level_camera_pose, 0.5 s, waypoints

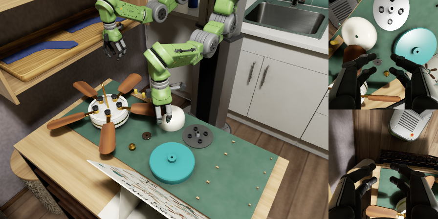R -267 648 1087, 0 100 0, 89 0 -45, 31, tips 18 -24 146, 18 23 146, -18 23 146, -18 -23 146. L -27 645 639, 0 100 0, 22 0 -98, 31, tips 19 23 146, 18 -23 147, -18 -24 147, -18 23 146. Base. Camera 786, -2 69 72, 100 3 0
R433662522500600500589500455031t500500500i500500500m500500500r500500500 L493661410500600500522500402031t500500500i500500500m500500500r500500500 B500500500

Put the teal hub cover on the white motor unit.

R433662521500600500589500455031 L498670391500600500467500406031t500501501
